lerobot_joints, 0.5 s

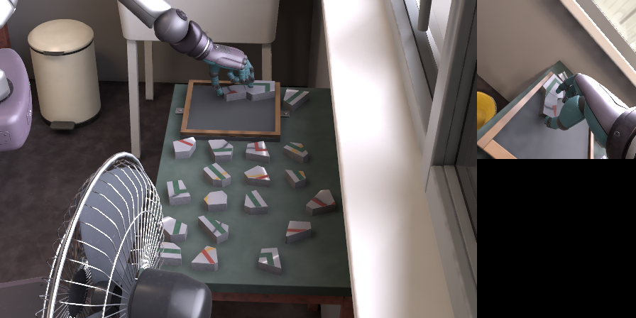R joints -58 68 -47 97 -30 -13 84, 623 194 42, 18 -2 -98, 98 -4 18, 40, tips 15 8 124, 15 84 125, 6 44 74, -10 40 66, -21 39 59. Torso joints 695. Base. Camera 235 -1382 1052, 20 77 -60, 97 -24 1
{"j1.pos": -58.0, "j2.pos": 67.6, "j3.pos": -46.5, "j4.pos": 96.9, "j5.pos": -30.3, "j6.pos": -12.7, "j7.pos": 83.8, "grip.pos": 42, "thumb_x.pos": 15.1, "thumb_y.pos": 8.5, "thumb_z.pos": 124.3, "index_x.pos": 15.2, "index_y.pos": 83.8, "index_z.pos": 125.4, "middle_x.pos": 6.2, "middle_y.pos": 43.6, "middle_z.pos": 74.0, "ring_x.pos": -9.7, "ring_y.pos": 40.2, "ring_z.pos": 65.6, "little_x.pos": -21.4, "little_y.pos": 38.5, "little_z.pos": 59.2, "t1.pos": 695.1, "forward.pos": 0.0, "left.pos": 0.0, "turn_left.pos": 0.0}

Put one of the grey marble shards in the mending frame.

{"j1.pos": -57.9, "j2.pos": 65.9, "j3.pos": -46.3, "j4.pos": 97.5, "j5.pos": -31.1, "j6.pos": -12.0, "j7.pos": 83.3, "grip.pos": 57, "thumb_x.pos": 15.2, "thumb_y.pos": -1.4, "thumb_z.pos": 124.3, "index_x.pos": 15.2, "index_y.pos": 93.8, "index_z.pos": 125.4, "middle_x.pos": 6.2, "middle_y.pos": 43.7, "middle_z.pos": 74.1, "ring_x.pos": -9.7, "ring_y.pos": 40.3, "ring_z.pos": 65.7, "little_x.pos": -21.2, "little_y.pos": 38.5, "little_z.pos": 59.3, "t1.pos": 695.2, "forward.pos": -0.1, "left.pos": 0.0, "turn_left.pos": 0.0}
